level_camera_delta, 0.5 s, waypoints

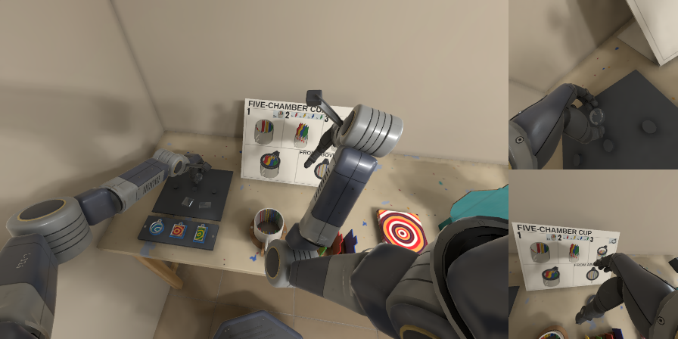R 167 420 403, -31 93 20, 59 2 81, 96, tips 15 -12 123, 21 106 124, 4 106 125, -13 107 122, -28 104 102. L -219 693 528, 0 100 0, -12 0 -99, 41, tips 15 -18 125, 23 -75 126, 6 -75 125, -10 -40 66, -22 -39 59. Base. Camera 1516, 0 78 63, 100 0 0

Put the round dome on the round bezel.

R500500500500500500500 L500500500500500500474t500491500i500510500m500509500r500500500l500500500 B500500500
